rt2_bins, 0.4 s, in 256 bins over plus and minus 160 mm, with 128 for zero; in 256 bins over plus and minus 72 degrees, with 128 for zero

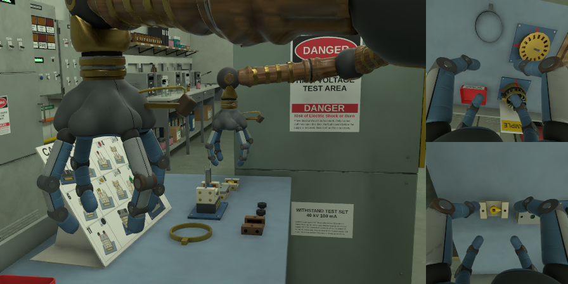R 764 -414 946, -1 1 -100, 53 85 0, 100, tips 0 -60 179, 60 0 178, 0 60 179, -60 0 179. L 539 540 1079, 0 0 -100, -93 37 0, 99, tips 0 59 179, 60 0 179, 0 -59 179, -59 0 179. Camera 155 1022 1274, 42 -89 -17, -91 -42 -2

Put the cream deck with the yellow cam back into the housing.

0 129 122 95 128 128 128 124 128 128 128 128 128 128 128 128 128 128 128 128 128 128 128 128 128 128 125 128 128 128 128 128 128 128 128 128 128 128 128
